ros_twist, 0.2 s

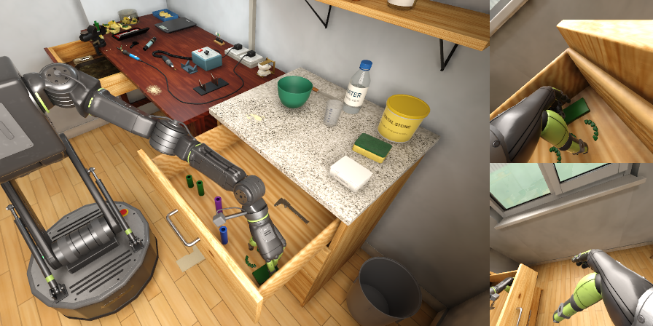R 559 -85 371, 4 77 -64, 93 -27 -26, 96, tips 15 -12 123, 21 106 124, 4 106 125, -13 107 122, -28 104 102. L 669 421 29, 0 -6 -100, -100 10 0, 60, tips 15 5 124, 16 -98 125, 6 -44 74, -10 -40 66, -21 -39 60. Camera 880 182 766, -53 44 -73, 64 77 0

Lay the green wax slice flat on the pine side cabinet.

right_twist: {linear: {x: 0.000, y: 0.000, z: 0.000}, angular: {x: 0.00, y: 0.00, z: 0.00}}
right_gripper: {position: 0.096}
right_thumb: {thumb_x: 0.000, thumb_y: 0.000, thumb_z: 0.000}
right_index: {index_x: 0.000, index_y: 0.000, index_z: 0.000}
right_middle: {middle_x: 0.000, middle_y: 0.000, middle_z: 0.000}
right_ring: {ring_x: 0.000, ring_y: 0.000, ring_z: 0.000}
right_little: {little_x: 0.000, little_y: 0.000, little_z: 0.000}
left_twist: {linear: {x: 0.003, y: -0.005, z: -0.022}, angular: {x: 0.00, y: 0.00, z: 0.00}}
left_gripper: {position: 0.060}
left_thumb: {thumb_x: 0.000, thumb_y: 0.000, thumb_z: 0.000}
left_index: {index_x: 0.000, index_y: 0.000, index_z: 0.000}
left_middle: {middle_x: 0.000, middle_y: 0.000, middle_z: 0.000}
left_ring: {ring_x: 0.000, ring_y: 0.000, ring_z: 0.000}
left_little: {little_x: 0.000, little_y: 0.000, little_z: 0.000}
